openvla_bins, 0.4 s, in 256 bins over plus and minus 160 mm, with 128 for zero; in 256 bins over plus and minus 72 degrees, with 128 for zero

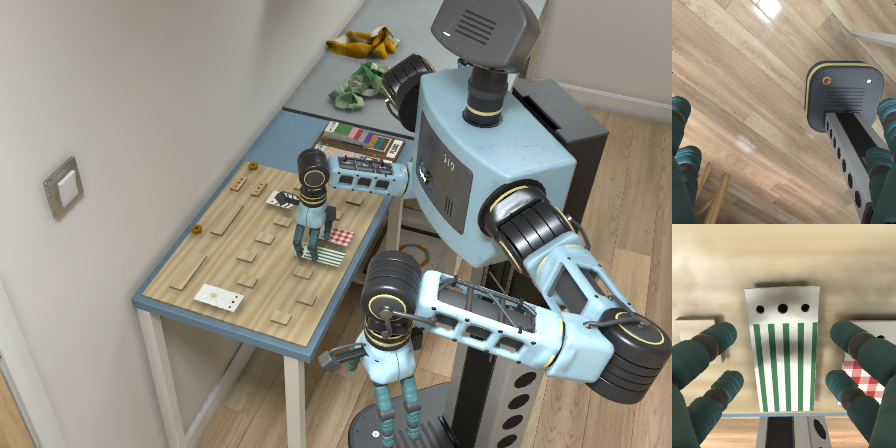R -52 45 1799, -1 74 67, 36 -62 69, 57, tips 18 -37 131, 19 37 131, -19 37 131, -19 -37 131. L 63 239 1068, -1 74 67, -35 -63 69, 112, tips 19 66 131, 19 -66 131, -19 -66 131, -19 66 131. Base. Camera 1288, 2 -74 -67

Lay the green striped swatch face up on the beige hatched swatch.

127 128 129 128 128 128 143 128 126 128 128 131 128 128 130 128 128 125 128 128 128 128 128 128 128 255 128 128 128 128 128 128 128 128 128 128 128 128 128 128 128
